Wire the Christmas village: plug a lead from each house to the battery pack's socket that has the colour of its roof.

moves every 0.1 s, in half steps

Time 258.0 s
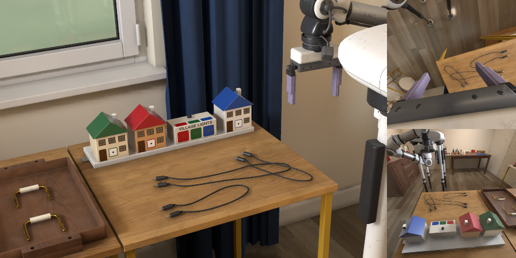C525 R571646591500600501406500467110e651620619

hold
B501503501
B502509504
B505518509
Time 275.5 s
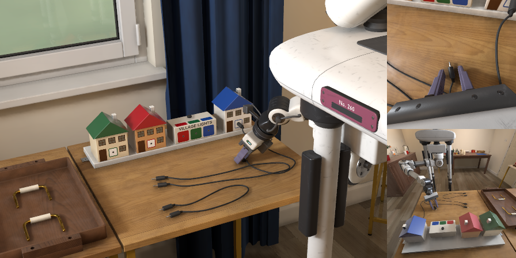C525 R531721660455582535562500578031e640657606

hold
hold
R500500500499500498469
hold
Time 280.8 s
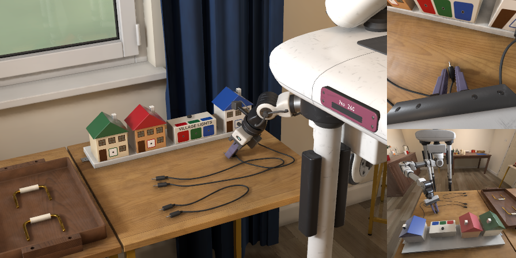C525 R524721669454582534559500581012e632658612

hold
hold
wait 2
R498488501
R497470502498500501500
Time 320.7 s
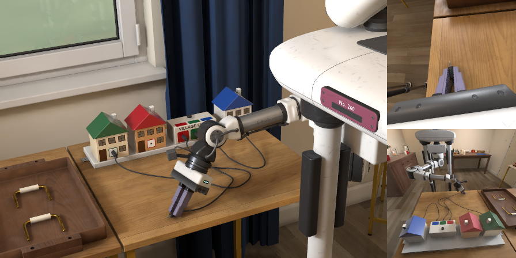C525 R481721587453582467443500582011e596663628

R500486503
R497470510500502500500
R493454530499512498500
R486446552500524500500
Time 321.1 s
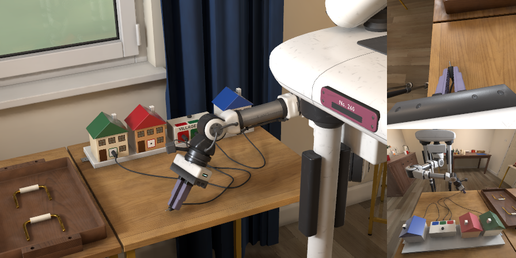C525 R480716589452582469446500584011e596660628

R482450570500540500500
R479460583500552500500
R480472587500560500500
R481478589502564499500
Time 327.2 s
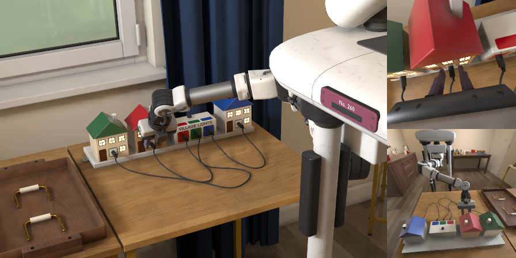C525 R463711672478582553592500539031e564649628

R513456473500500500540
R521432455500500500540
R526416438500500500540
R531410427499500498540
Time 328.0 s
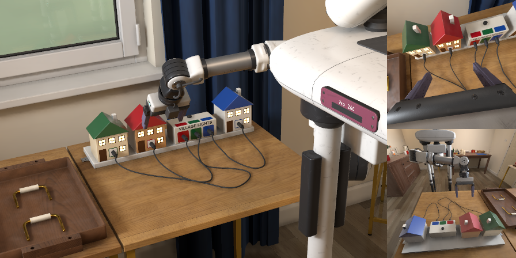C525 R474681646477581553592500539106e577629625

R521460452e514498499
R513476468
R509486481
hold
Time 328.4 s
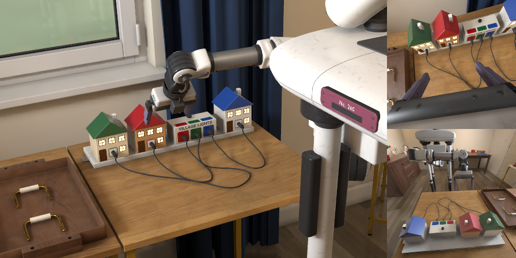C525 R478674639477582553592500539110e580628624

hold
hold
hold
hold
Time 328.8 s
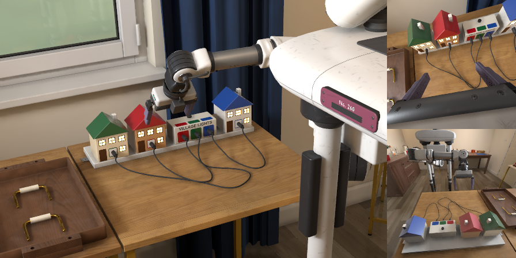C525 R478674639477582553592500539110e580628624

hold
hold
hold
hold
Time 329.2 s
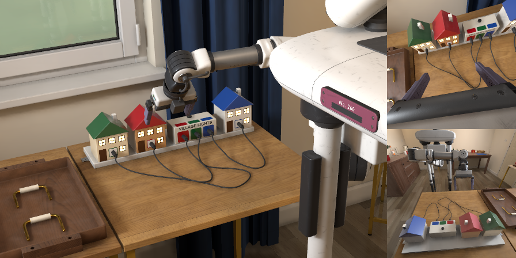C525 R478674639477582553592500539110e580628624

done
